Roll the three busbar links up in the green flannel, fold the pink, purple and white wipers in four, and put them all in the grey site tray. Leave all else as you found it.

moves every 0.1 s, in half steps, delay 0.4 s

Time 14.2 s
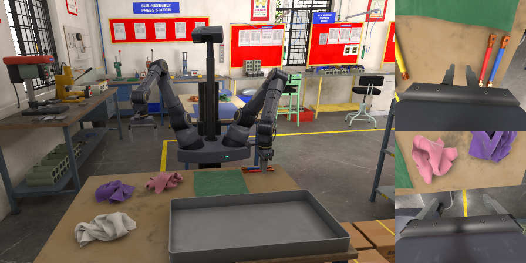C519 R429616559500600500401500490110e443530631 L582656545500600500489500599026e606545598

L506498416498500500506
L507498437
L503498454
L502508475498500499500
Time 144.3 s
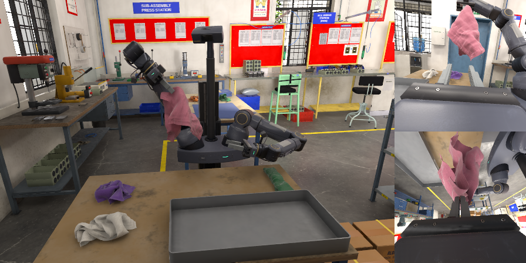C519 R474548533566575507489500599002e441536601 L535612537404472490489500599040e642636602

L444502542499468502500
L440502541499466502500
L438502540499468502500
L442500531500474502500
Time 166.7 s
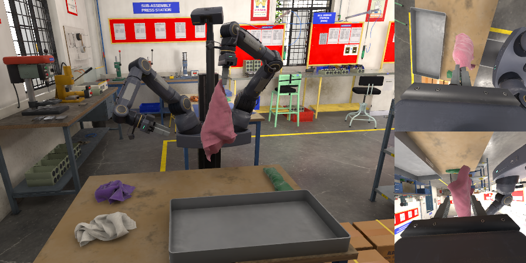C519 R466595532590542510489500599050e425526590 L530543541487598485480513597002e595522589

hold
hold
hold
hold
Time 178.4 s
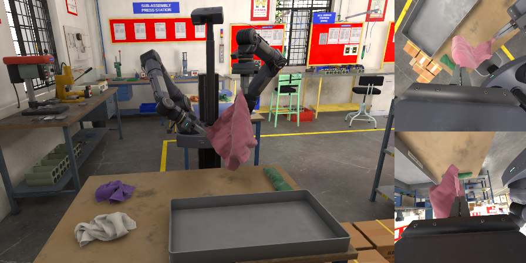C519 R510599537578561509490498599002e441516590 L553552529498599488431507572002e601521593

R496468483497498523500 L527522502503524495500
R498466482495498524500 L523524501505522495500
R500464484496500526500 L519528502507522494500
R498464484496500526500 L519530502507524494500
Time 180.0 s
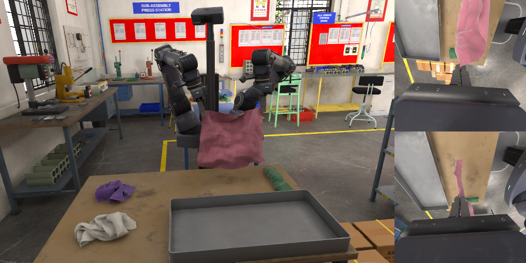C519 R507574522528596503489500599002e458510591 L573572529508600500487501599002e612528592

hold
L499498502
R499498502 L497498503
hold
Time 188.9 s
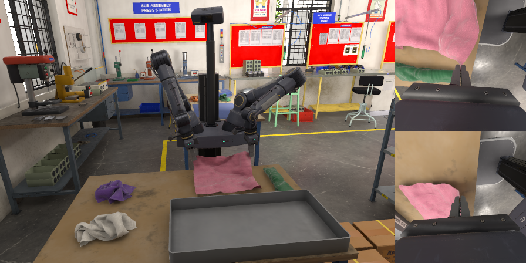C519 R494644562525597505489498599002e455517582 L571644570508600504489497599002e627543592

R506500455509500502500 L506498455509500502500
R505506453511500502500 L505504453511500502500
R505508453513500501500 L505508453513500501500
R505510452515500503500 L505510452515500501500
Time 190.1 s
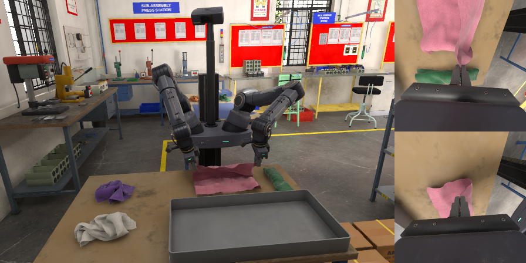C519 R496644532523593528490474596002e458532565 L574644541505596528489473596002e621558578

R503528470513500501500 L503528470511500502500
R504530472511500502500 L504528472511500502500
R503530477511500502500 L502528475510500500500
R502526481508500500500 L502528481508500500500
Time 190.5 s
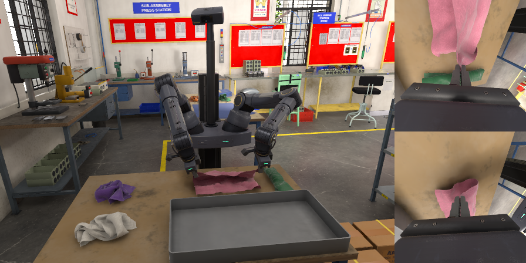C519 R497649523522590538490463592002e462543557 L575649532504592538489463592002e616566571

R501526485508500500500 L501526485506500501500
R501526487506500501500 L502528489506500501500
R502528489506500501500 L502526489506502501500
R500522492504500501500 L500522492506500501500
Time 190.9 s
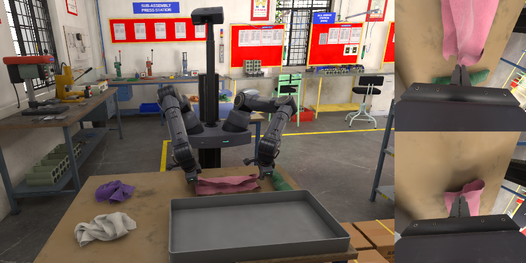C519 R497655518521587545490456589002e465555551 L576655527504590544490456589002e610575565

R499516496504500501500 L501514496
R500506500 L500506500502500500500
hold
R500498502 L499500502
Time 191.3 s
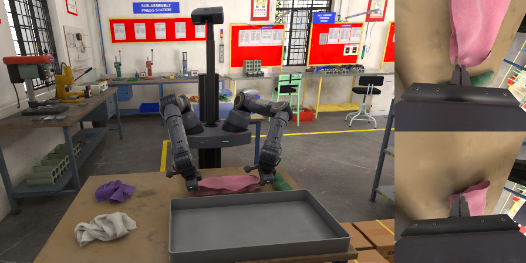C519 R498661515521584550490451587002e468565548 L576661523503587549491451587002e604581562

hold
hold
hold
R499498502500500500510 L500498502500500500510
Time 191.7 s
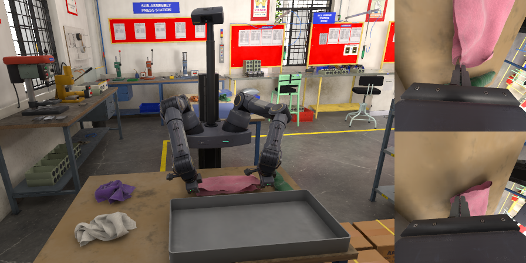C519 R498663514520584551491450586002e469569547 L576663523503586551490450586002e602584561

R499498502500500500506 L500498502500500500506
R500498500500500500509 L500498502500500500509
hold
L500496502
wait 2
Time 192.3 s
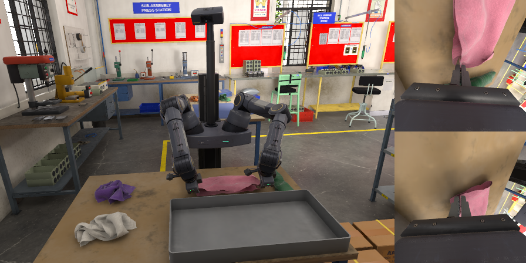C519 R498663514520584551491450586011e469569547 L576663523503586550490450586002e602584561

hold
hold
hold
R499496502
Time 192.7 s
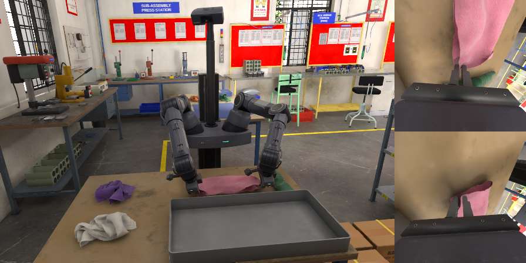C519 R498663514520584551490450586011e469569547 L576662523503586551490450586006e602583561

L498498500
R500494500500500500507 L500496500500500500507
R500494498 L500492498
R499486496 L501484498
R499476494 L503474495
R498464492 L506464492
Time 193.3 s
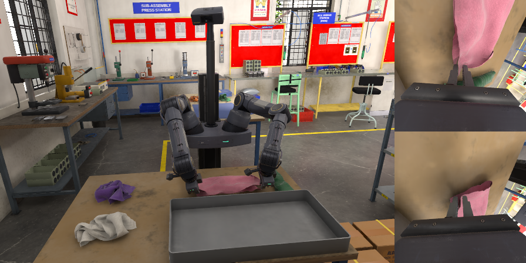C519 R498662514520584551491450586011e469569547 L576662523503586551490450586011e602584561

R496460491 L506458492
R494458491 L504456493e499486502
R490458494 L503460495e498492500
R485460499498498499504 L498468499498500500505
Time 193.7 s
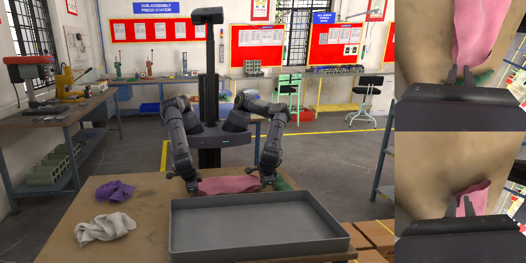C519 R498660513520583551491450586018e469568547 L576660522503586551490450586018e601582561

R476462504493496498500 L488470503496500499500
R463460507488490495500 L475472508491500498503
R447460511484486494500 L465474510487500499500
R437462513482482492509 L455476511485500497504
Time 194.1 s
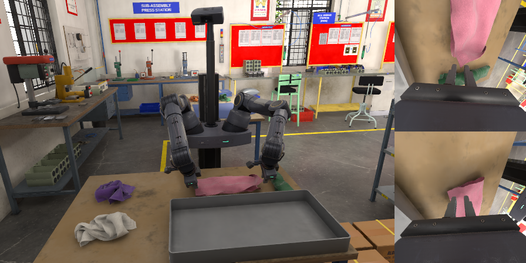C519 R496652511520584551491450586018e468564548 L577652520503586551490450586018e601579561

R428462516477478491500 L447478511483500498500
R422462517475474490500e436438542 L437480513481500496504
R418462518475472490500 L435482514481498496500
R418464520475472490500 L433484512481498496500e488478501
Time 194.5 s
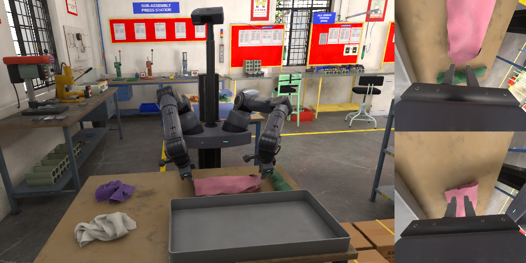C519 R489644511520587546484457589018e463554552 L573646521504589546490455589026e603573563

R418466520475472492500 L433486512481500498500
R425468522478474495508 L435490512483500498506
R435472522483474498500 L438494509485500497500
R440476523485474499500 L438500507489500497500
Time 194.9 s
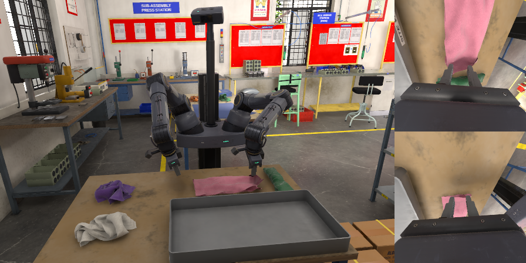C519 R474637514519592534466474590027e451541560 L561642523506594534489467594034e603566564

R440476525486472501500 L434504506489500497500
R437476530486470503500 L427510505489500497500e449508484
R438476534487468505500 L421514507490502494500e440512484
R435476538487468505500 L417518506490502494500e430516482
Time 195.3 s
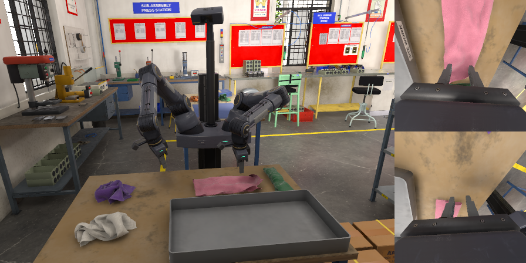C519 R458630518518596523448490585027e441532571 L548640525508597522488479597040e598562563

R437476538487466505500 L417520506490500494500
R439478537487466505500 L419522505490500494500
R443478538487468505500 L419522505490502494500
R445480538487470505500 L423522504490502494500
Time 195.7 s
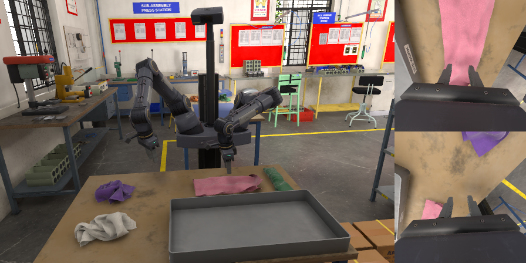C519 R445626524512598516431497572035e436525580 L533642525511598515488487598040e587562560

R451482535489470505500 L429522503493502496500
R456484531489474507500 L437520503493500496500e432530500
R465486527491478506500 L447516503495500497500e445526503
R472488521495484503500 L460512504495500497500
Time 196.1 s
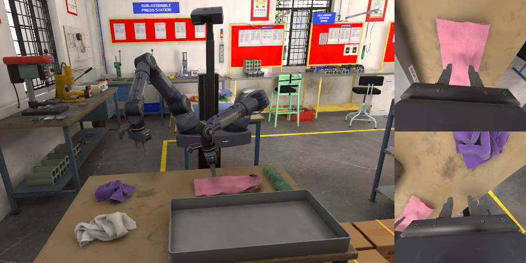C519 R434622530506599510417500556035e433519592 L517646526516598509488493599040e571565558

R483492514496488501500 L474508502
R490496509 L486506501
hold
hold
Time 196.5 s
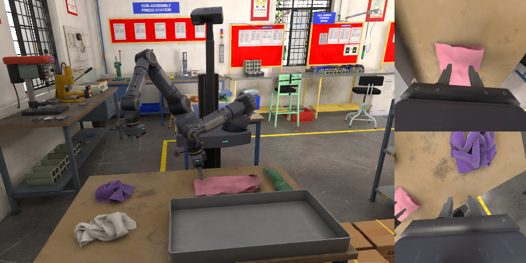C519 R424619537501600502408500539035e432515601 L503651526519598504488498599040e557569558

hold
hold
hold
R503498503
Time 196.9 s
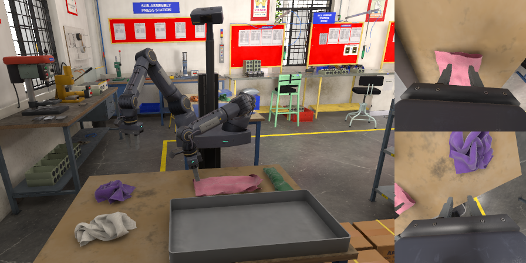C519 R420618539500600500405500532035e432514603 L498653526521598503488500599040e552571559

L502498501
hold
R502496501
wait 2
L502506501
L502514501499500502500
L502528500499500504500
L504536499499500506500
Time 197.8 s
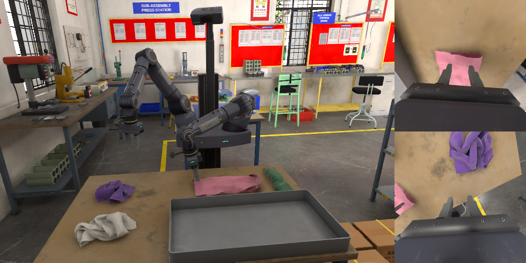C519 R420618539500600500405500533035e432514603 L498653526520598503489500599040e553571559

L503542497499500506500
L501538498498500507504
L502532500499500506500
L502522500499500504500
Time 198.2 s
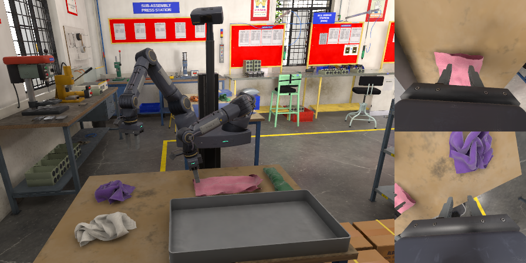C519 R420618539500600500405500533035e432514603 L498656526519598502489500599040e553572558

hold
L500502502
hold
hold
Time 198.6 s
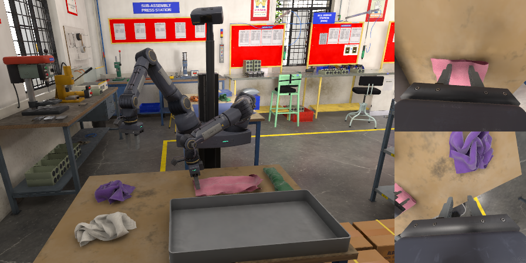C519 R420618539500600500405500533035e432514603 L498664525515599502489500599044e554576558

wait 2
L502500501
L502502501
L502504501
L502504501
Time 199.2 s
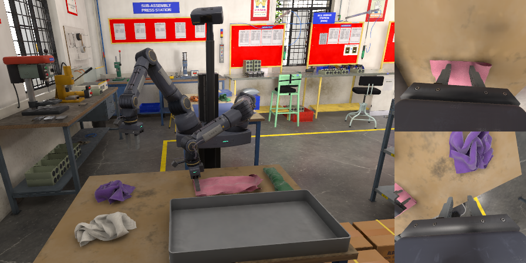C519 R420618539500600500405500533035e432514603 L498665525514599502489500599044e554577557

L503504503
hold
L502504501
hold
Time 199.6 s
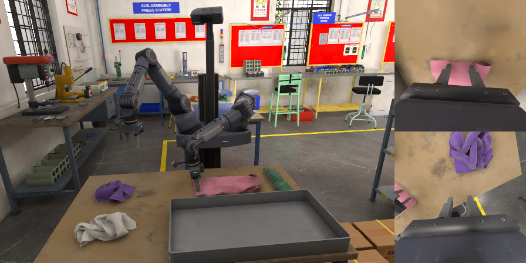C519 R420618539500600500405500533035e432514603 L498666525514599502489500599044e554577557

L503504503500500500492
hold
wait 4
L502502501500500500496
hold
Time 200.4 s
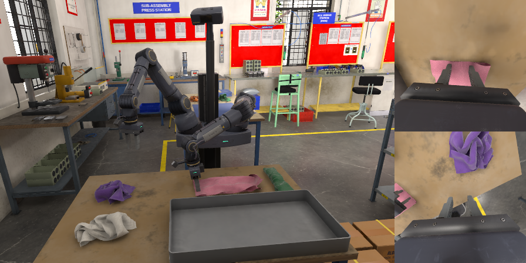C519 R420618539500600500405500533035e432514603 L498666525514599502488500599036e555577557

L502504501
hold
L503504503500500500493
hold
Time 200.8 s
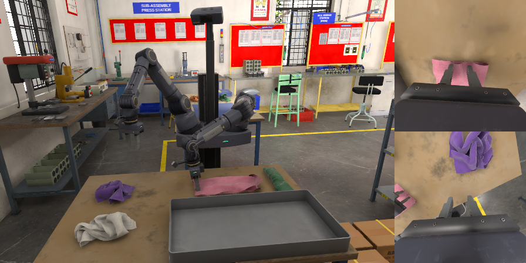C519 R420618539500600500405500533035e432514603 L498666525514599502488500599033e555577557

hold
hold
L503504503500502500495
hold
hold
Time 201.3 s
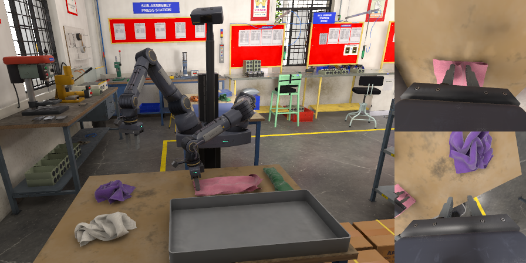C519 R420618539500600500405500533035e432514603 L498666525514599502488500599026e555577557

hold
L502504501500500498493
hold
hold
hold
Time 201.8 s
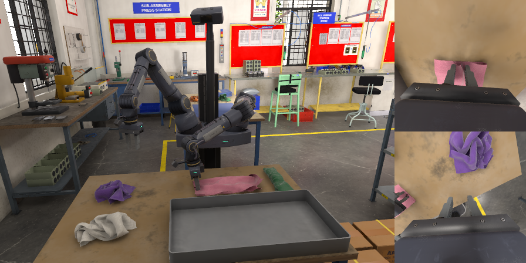C519 R420618539500600500405500533035e432514603 L498666525513599502489500599021e555577557

L503504503500500500495
hold
hold
hold
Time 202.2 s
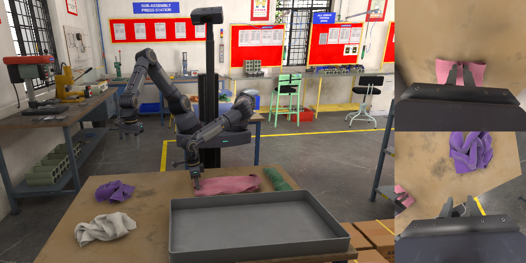C519 R420618539500600500405500533035e432514603 L498666525514599501489500599015e554577557

L503502503500500500497
L503504503500500500497
hold
hold
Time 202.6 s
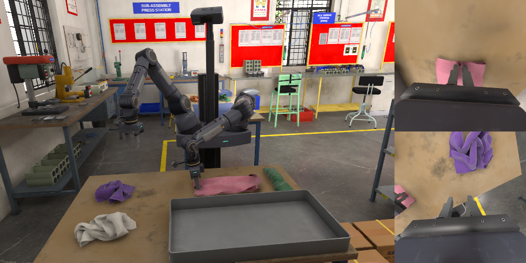C519 R420618539500600500405500533035e432514603 L498666525514599501489500599010e555577557

L500504502500500500495
hold
hold
L503504503
hold
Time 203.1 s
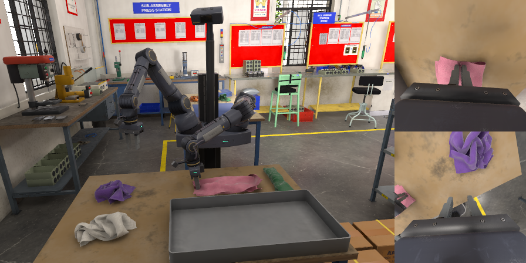C519 R420618539500600500405500533035e432514603 L498666525514599501489500599006e555577557

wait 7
L503496503500500502500
L505488505499500504500
L509474504498500509500
L511462503499500513500
L511456503499500515500
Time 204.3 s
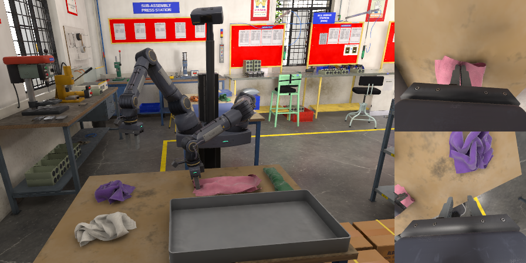C519 R420618539500600500405500533035e432514603 L498666525514599501489500599002e555577557

L511460503499500513500
L509466502498500511500
L507476502
L503486503501500504500
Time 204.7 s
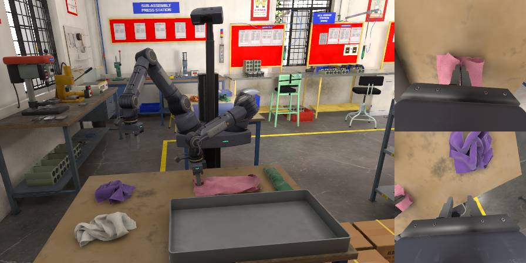C519 R420618539500600500405500533035e432514603 L500662525508600501489500599002e560573557

hold
hold
L502500501
hold
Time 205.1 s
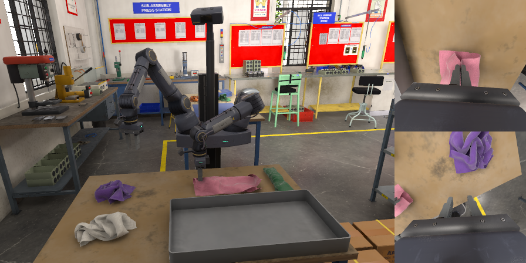C519 R420618539500600500405500533035e432514603 L501655526501600500489500599002e567568557

hold
L502500501
hold
L502500501
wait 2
L502498501494500499500
L502498501489500498500
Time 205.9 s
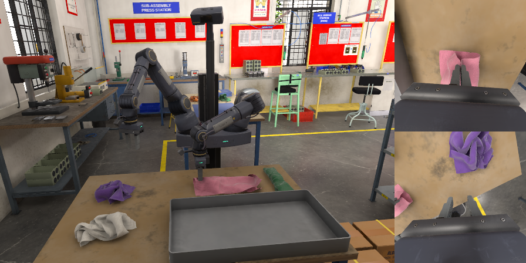C519 R420618539500600500405500533035e432514603 L501655526500600500489500599002e568568557

L502500500481500498500e503486503
L502500500473500498500
L502500500466500496500
L502500500462500495500
L504502499462500495500
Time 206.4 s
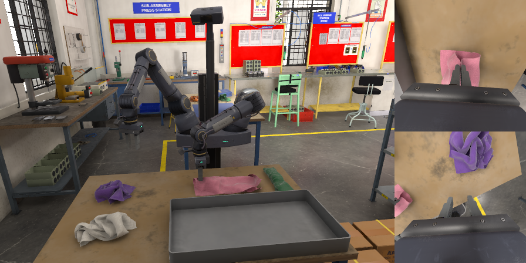C519 R420618539500600500405500533035e432514603 L502655525501600495489505599002e568567557

L504502499462500497500e474474510
L504500499466500496500
L504502499470500497500
L504502499479500499500
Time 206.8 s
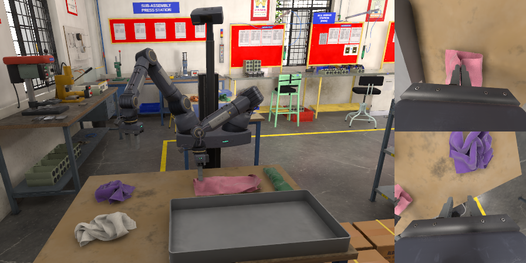C519 R420618539500600500405500533035e432514603 L502655525504596472490529595002e566561559

L504504501487500499500
L505508503
L505514505500500500500
L508520506504500501500
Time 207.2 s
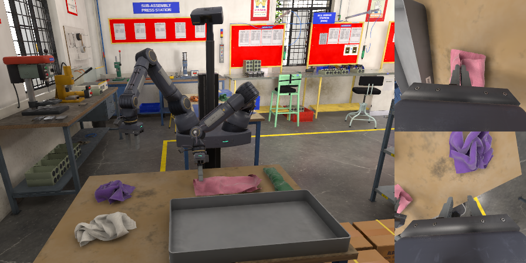C519 R420618539500600500405500533035e432514603 L502656524506588453491548587002e560556561

L508524506509500502500
L506524507511500502500
L503520505511500502500
L503514505513500501500
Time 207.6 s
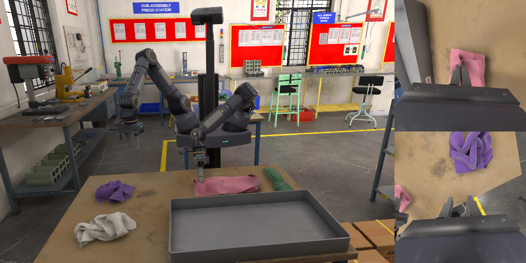C519 R420618539500600500405500533035e432514603 L503658525506586449491552585002e559557561

L503510505517498502500
L503508505523498503500
L503508505530500503500e530532489
L503508503534500504500e532538488
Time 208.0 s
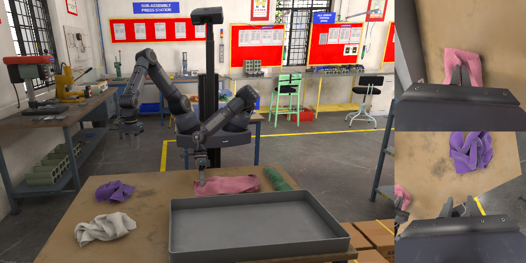C519 R420618539500600500405500533035e432514603 L504663525505589455490545589002e560560560

L503506503536500506500
L501504504536500506500
L503502503532500505500
L503502503523500503500
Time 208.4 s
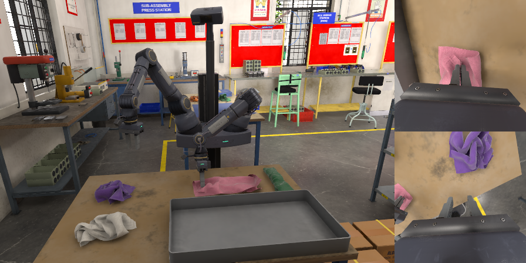C519 R420618539500600500405500533035e432514603 L504665526504596471489529595002e564563558

L503502503517500502500
hold
hold
hold
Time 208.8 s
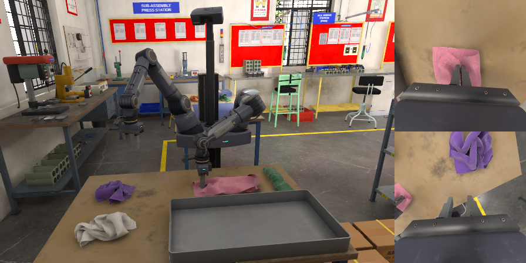C519 R420618539500600500405500533035e432514603 L504665526501600492489508599002e568571557

L502500501500500500510
L502500501500500500507
hold
hold
L502500500500500500507
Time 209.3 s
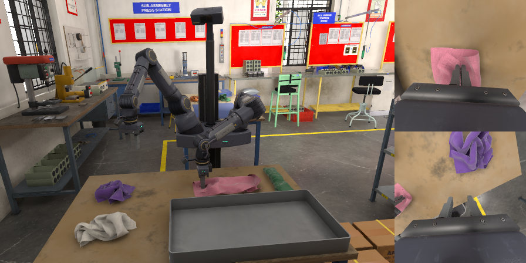C519 R420618539500600500405500533035e432514603 L504666527500600500489500599002e569573556

hold
L502500500500500500515
L501500498
L501500498500500500523
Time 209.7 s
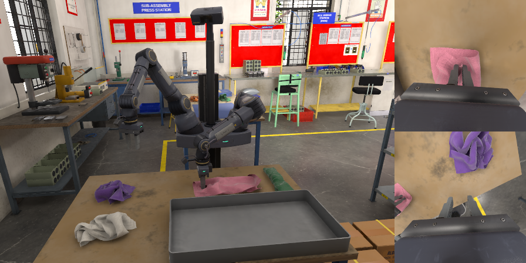C519 R420618539500600500405500533035e432514603 L504666526500600500489500599009e569573556

L501500498
hold
L502498500
L502498500500500500516
